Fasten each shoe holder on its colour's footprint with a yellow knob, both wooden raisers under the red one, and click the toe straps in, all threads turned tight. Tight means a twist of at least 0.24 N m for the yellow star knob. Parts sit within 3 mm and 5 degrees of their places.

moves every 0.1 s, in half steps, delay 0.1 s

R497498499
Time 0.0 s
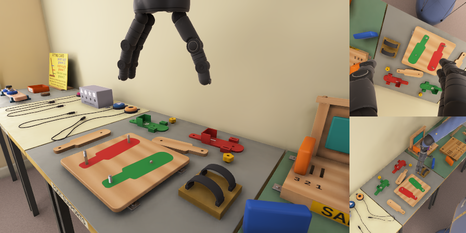C519 R493515357500600500407500536152t500408677i515590678m485590678e522373265

hold
R497496499
R499496496
R501494496500502500500
R505494494
R506494494502502499500
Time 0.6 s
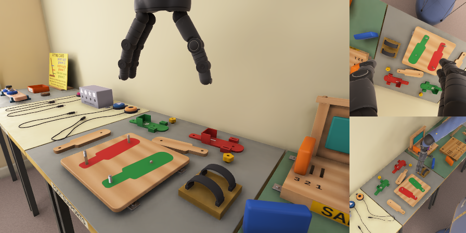C519 R494514356499600500407499537152t500408677i515590678m485590678e523374264

R508494491502504499500
R507494489501504497500
R509492489501504497500
R512492490502506499500e504502480
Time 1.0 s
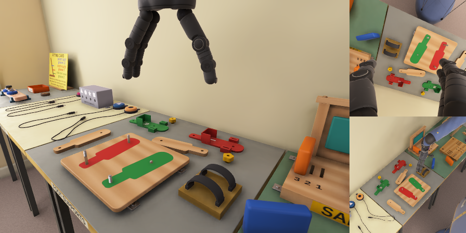C519 R496514355500600501408500539152t500408677i515590678m485590678e523374261

R513492488502506499500
R514492485502506499500
R516490485502506499500
R518490484502508499500
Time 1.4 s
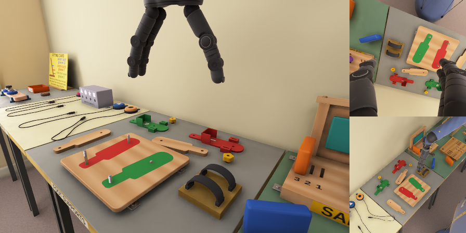C519 R499512352500600503410499543152t500408677i515590678m485590678e524374256

R517492482502508499500e505506469
R517492482502508499500e505506467
R517490482504508499500e506508465
R519492480504508499500e509512462
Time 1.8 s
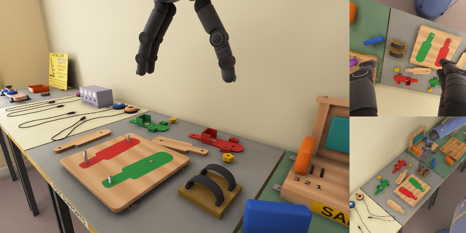C519 R505511348500600505413498549152t500408677i515590678m485590678e525376248

R520492477503510501500e509514460
R520494475503510501500e509516460
R520494475502510499500e510516459
R520494475504510499500e510518457
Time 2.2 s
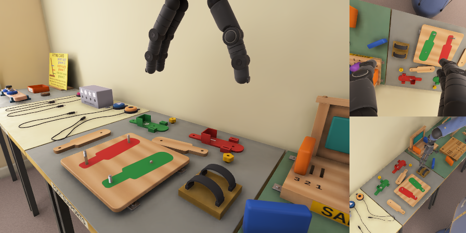C519 R509510344500600507416496554152t500408677i515590678m485590678e526377241

R519496473503510501500e509520455
R517496474503510501500e509522455
R517498474503512501500e511524455
R517500474505512503500e511526453
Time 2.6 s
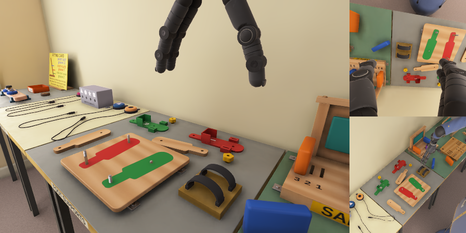C519 R513510339499600509420494560152t500408677i515590678m485590678e528381232

R515502472505510503500e509528453
R513502473503510503500
R511504474503510503500
R511506474503510503500
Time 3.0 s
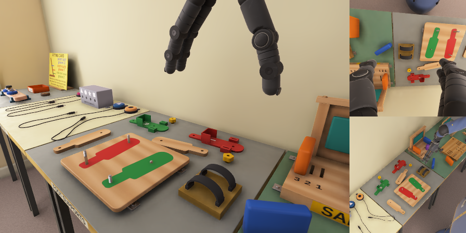C519 R518511333497599513426489567152t500408677i515590678m485590678e530387219

R509508474503512503500
R507508475503512503500
R503510476504510505500
R502512479504510505500
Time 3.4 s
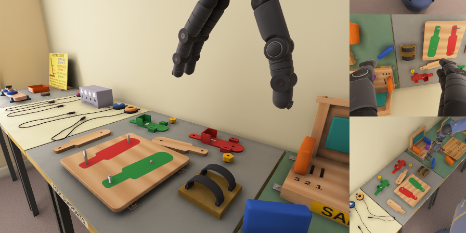C519 R520514328495599516432485572152t500408677i515590678m485590678e532395210

R500514481504510505500
R499516482504508505500e513554460
R495518485504508507500e516562457
R493518485504508507500e514560464
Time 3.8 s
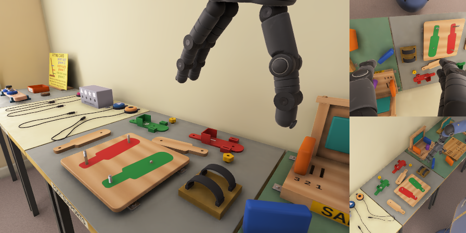C519 R520518325491598520438479576152t500408677i515590678m485590678e534405202

R490518488504508507500e512556471
R487520491502506508500e513556473
R486522494502506508500e512556477
R482522495502506508500e512558479
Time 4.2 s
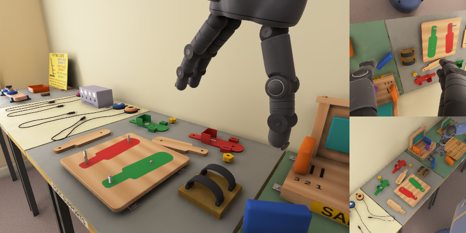C519 R519522323487597522443474578152t500408677i515590678m485590678e536413198

R480522498504506507500e511560482
R480522502504504507500e512560484
R476522505502504508500e514558490
R473522506502502508500e513558494
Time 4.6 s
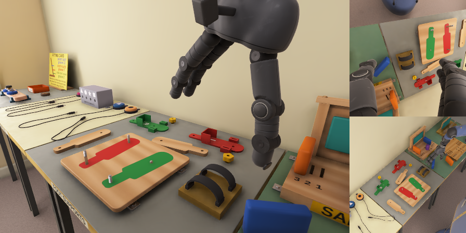C519 R515527323483595526447469579152t500408677i515590678m485590678e539426194

R471520509502502508500e511554496
R469520514502502508500e513552500
R467520514502500508500e512552505
R465518517502500508500e513554507
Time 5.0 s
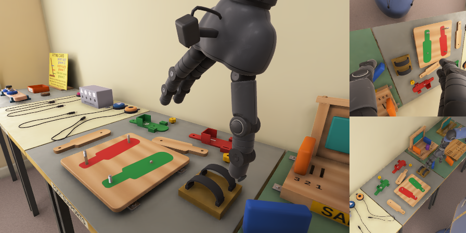C519 R509532325477593528451465579152t500408677i515590678m485590678e542438194

R464518518502500508500e511550509
R460516521502498508500e512546513
R458516521502496508500e512546517
R459512523502496506500
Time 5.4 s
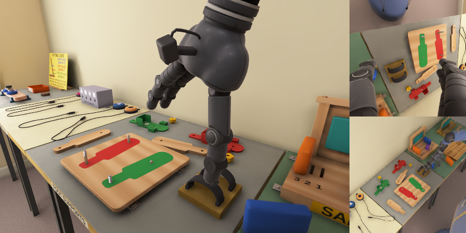C519 R502536329472591529452460578152t500408677i515590678m485590678e545450197

R460512525502496506500
R458512526502496506500
R458510526501496504500
R457506524501494504500
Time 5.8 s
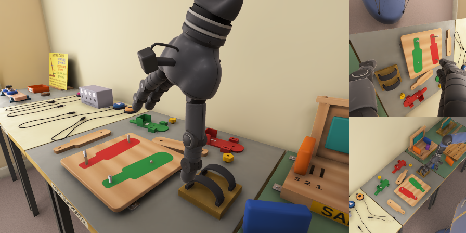C519 R493539334467590529452458576152t500408677i515590678m485590678e548460204

R456504526501494504500
R456504526501494504500
R456504526501494502500e512516538
R455502524501492502500e511502543
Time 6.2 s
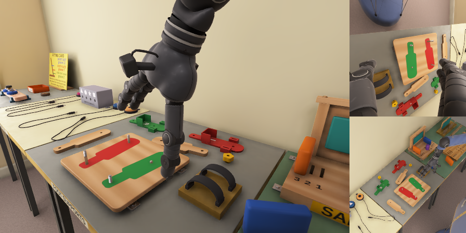C519 R485541340463589528450456574152t500408677i515590678m485590678e550470213

R450500528500492500500e513498548
R443500532500490500500e513512561
R443498532500490500500e512514567
R450496528499490498500e510504553
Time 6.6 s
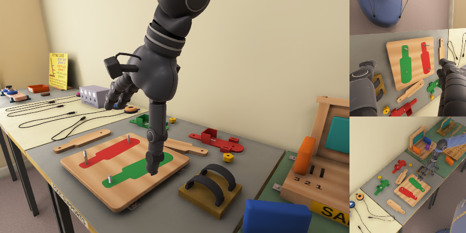C519 R476541345462589526446455571152t500408677i515590678m485590678e552472222

R462500518499492498500e507502542
R462494518499492498500e506500546
R464492519499492498500e505496544
R464494519499490498500e505498542
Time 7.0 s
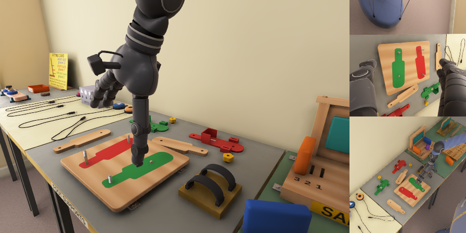C519 R468541349461589523441457568152t500408677i515590678m485590678e554473235

R465494517501492496500e503494545
R467494514500492494500e503494543
R469492514498492494500e503488543
R471492513498492494500e502488539
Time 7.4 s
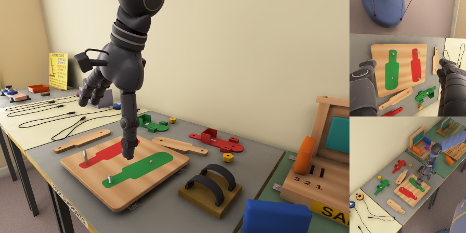C519 R461541352463591521435459564152t500408677i515590678m485590678e555472246

R473492513498492494500e500490542
R474492512500492494500e500486540
R476494510500492494500e500484540
R480490508500492494500e499480538
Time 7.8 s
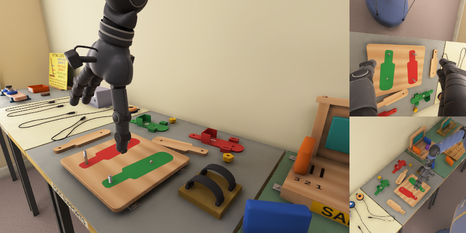C519 R456540355466592518430462561152t500408677i515590678m485590678e555469257

R481492508500494492500e499478536
R481492508500494492500e499476536
R483492507500494492500e497476532
R485490507500494492500e497476530
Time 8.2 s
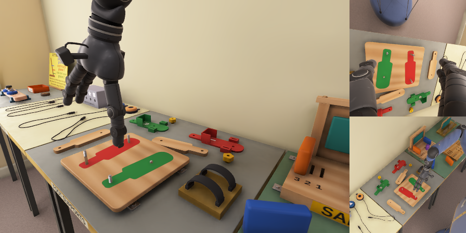C519 R453538357470594516425466557152t500408677i515590678m485590678e554465266

R487492504498494492500e498476528
R487492506498496492500e498476526
R489490505500496492500e497478524
R491488505500496492500e498476521
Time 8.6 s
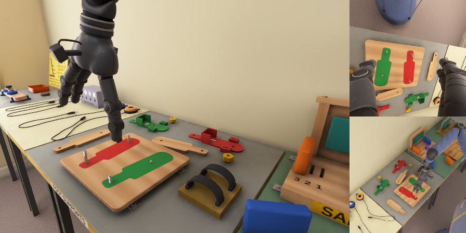C519 R451538358474596515422471555152t500408677i515590678m485590678e552459274

R490492503500494494500e497474518
R492498502500496494500e495480516
R495492504500496492500e497478518
R496494501500496492500e495482516
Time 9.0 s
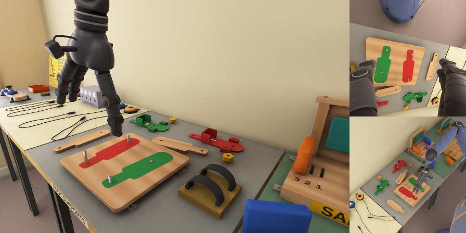C519 R450536359479597514419475552152t500408677i515590678m485590678e551453280

R496490501500496494500
R496492501500498494500e495478510
R496492501500498494500e495476510
R496492501500498494500e495482510
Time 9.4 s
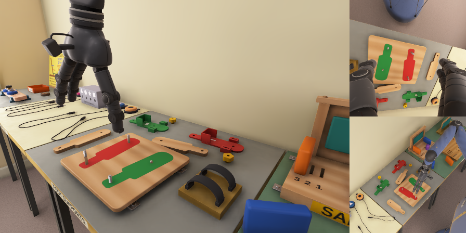C519 R450535360483598513416479550152t500408677i515590678m485590678e550449284

R496492501500498494500e497488509
R498494501498498494500e497490509
R498494501499498496500e497486503
R498494501501498496500
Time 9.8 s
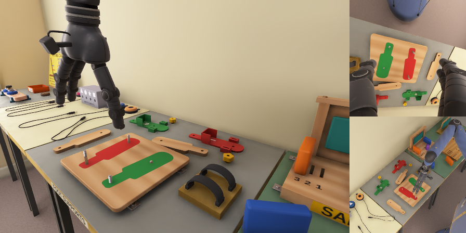C519 R450534360487598513415482549152t500408677i515590678m485590678e548444288

hold
R497496499499500496500
hold
R498496501e499492496
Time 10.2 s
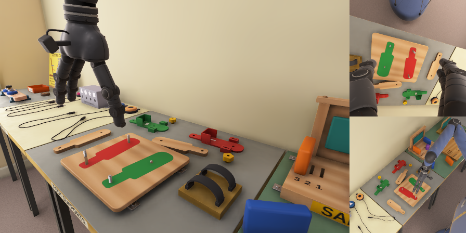C519 R450534360489599513414484549152t500408677i515590678m485590678e547442290

R498496501501498497500
hold
hold
hold
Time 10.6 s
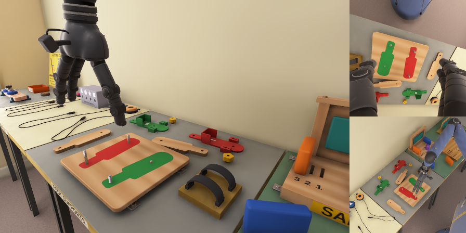C519 R450534360490599513414485548152t500408677i515590678m485590678e547441290

hold
hold
R495496497
R493496498
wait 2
R497496499
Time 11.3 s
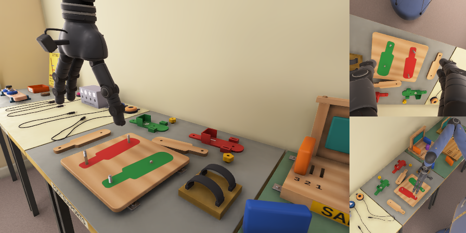C519 R450533360490599513414485548152t500408677i515590678m485590678e547440290

hold
hold
R497498499
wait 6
R492502507t500504500i500496500m500496500e499496503
R486506517t500512500i500488500m500488500e492486515
R477514534497502499500t500512500i500489500m500489500e481470541
R469520549497504499500t500510499i500490499m500490499e467456563
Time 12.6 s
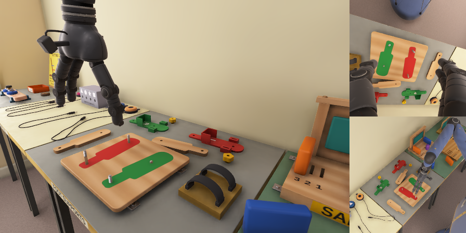C519 R448535363490599513414485548142t500417677i515581679m485581679e544437296

R459530569497506497500t500507499i500490499m500490499e452448590
R452536582494508495500t500506500i500489500m500489500e441456608
R447540587494508495500t500506500i500488500m500488500e439482613
R448540589494508495500t500507500i500488500m500488500e436508612
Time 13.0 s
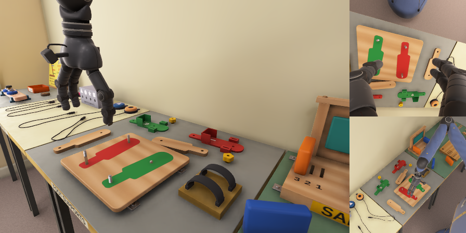C519 R441541375492599510415489552122t500426677i515570678m485570678e535428312

R447542587494508495500t500507500i500488500m500488500e435520608
R447542587494508495500t500508500i500488500m500488500e433524602
R446542590497508497500t500508500i500488500m500488500e431526595
R446542590497508497500t500509500i500488495m500488495
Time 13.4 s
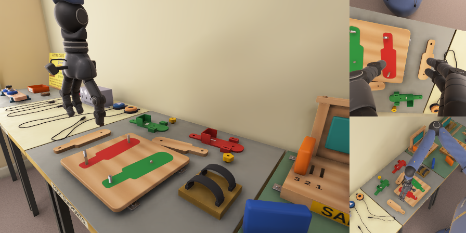C519 R430550394496600504418494557098t500434677i515555678m485555678e519430336

R450544582496508495500t500509500i500489490m500488490
R455546572497506497500t500510500i500494493m500494493
R465544555497504499500t500510499i500497495m500498495
R476542537499504498500t500512492m500500498
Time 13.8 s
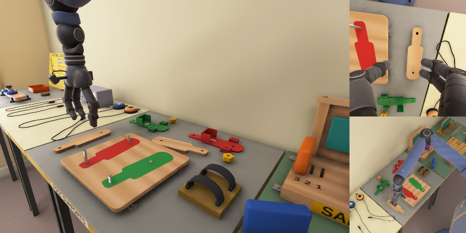C519 R420560411499600500421499562072t500446677i515540670m485540670e504436353

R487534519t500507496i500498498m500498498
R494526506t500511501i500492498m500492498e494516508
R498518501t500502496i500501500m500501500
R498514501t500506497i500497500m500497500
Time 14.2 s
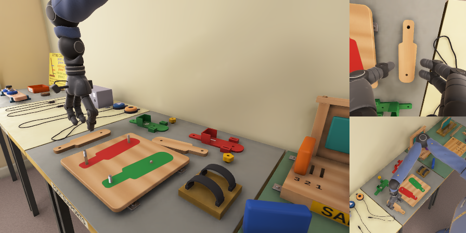C519 R417568417500600499422500563057t500458673i515537667m485537667e498441359

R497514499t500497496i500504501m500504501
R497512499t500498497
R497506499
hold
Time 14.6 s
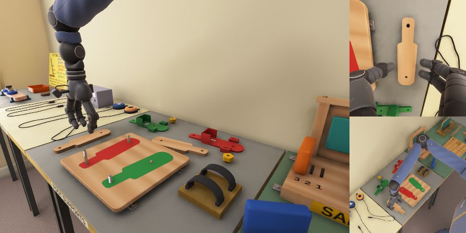C519 R417571417500600500422500563056t500460668i515538668m485538668e498443360

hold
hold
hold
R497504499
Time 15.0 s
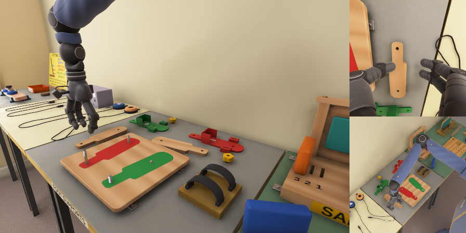C519 R417572417500600500422500563058t500459667i515539668m485539668e498444359

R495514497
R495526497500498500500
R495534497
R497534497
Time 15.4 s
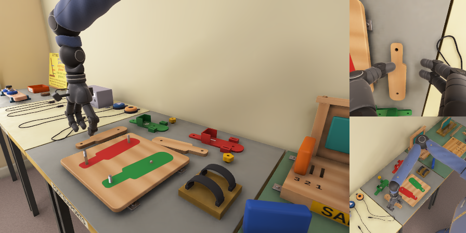C519 R416575416500600500422500563058t500459667i515539668m485539668e498446360

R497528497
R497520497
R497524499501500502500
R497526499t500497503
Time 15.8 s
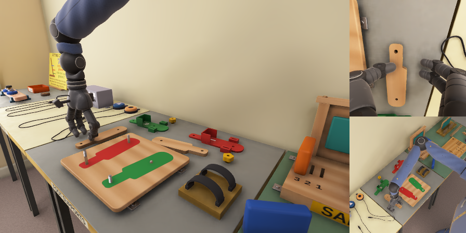C519 R416579416501600500422501562056t500461664i515539668m485539668e497449361

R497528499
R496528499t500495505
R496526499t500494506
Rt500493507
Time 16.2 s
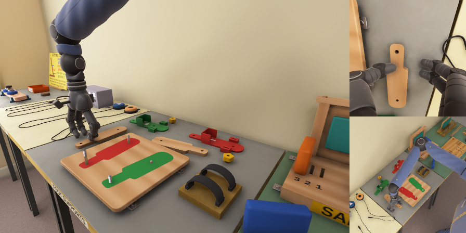C519 R417580416502600498422502563055t500462662i515539668m485539668e496450362

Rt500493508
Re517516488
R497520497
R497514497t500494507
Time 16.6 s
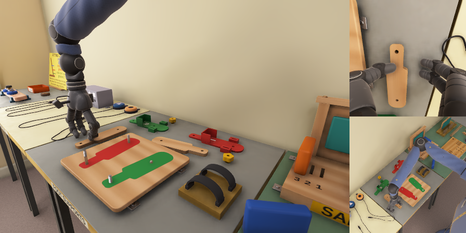C519 R416580416502600498422503563055t500462663i515539668m485539668e495449363

R497500497
R499486496
R499474496
R499464496t500498501
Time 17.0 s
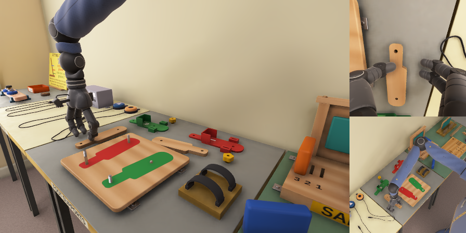C519 R416578416501600499422502562058t500459668i515539668m485539668e496448362

R497464497t500502498
R497474499t500502497
Rt500502498
hold
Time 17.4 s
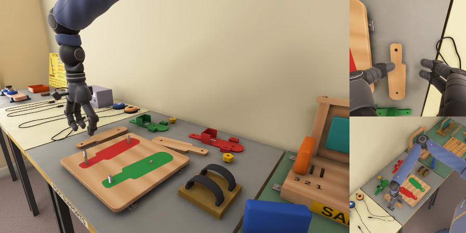C519 R416573416499600500422499562059t500458668i515539668m485539668e499445359

hold
R497498499
hold
R505498503
R517498507
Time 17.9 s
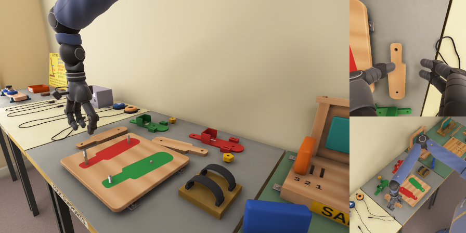C519 R416572416499600500422499562058t500459667i515539668m485539668e499445359

R536498516e512496490
R551498522
R553496523
R548498519501498497500
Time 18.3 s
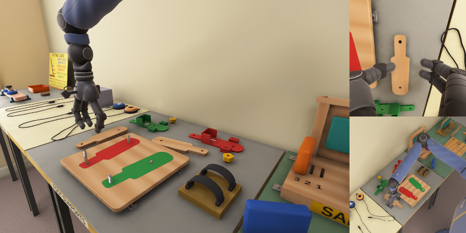C519 R425572420499600500422499562058t500459667i515539668m485540668e502444356

R534498515501498497500
R519498509
R508498504
hold
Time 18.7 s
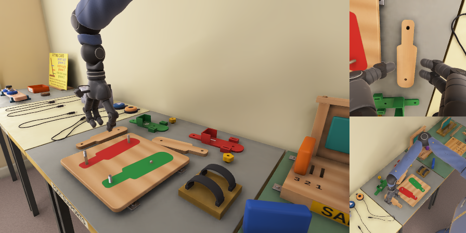C519 R431572423500600500421500562058t500459667i515539668m485540668e504444355

hold
hold
R497506499
R497518499
R497532499
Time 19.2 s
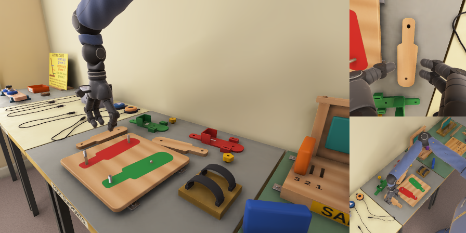C519 R432573423500600500421500562058t500459667i515539668m485540668e504444355

R497538499e499524504
R497532499
R497522499
R497514499
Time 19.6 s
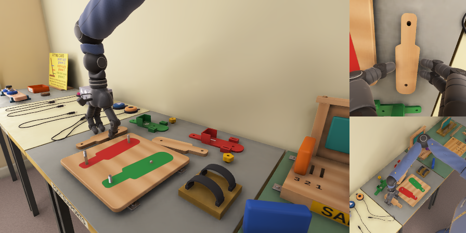C519 R432581423500600500421500562058t500459667i515539668m485540668e503449356

R497512499
hold
R497508499
R497508499501500502500i500501500
